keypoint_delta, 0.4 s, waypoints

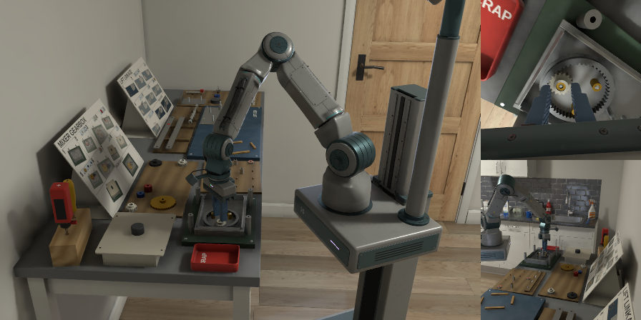R -55 774 1223, 2 100 1, -57 0 82, 26. Base. Camera 842, 0 44 90, 100 -1 0

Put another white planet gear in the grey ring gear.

R479473508507501494495501510
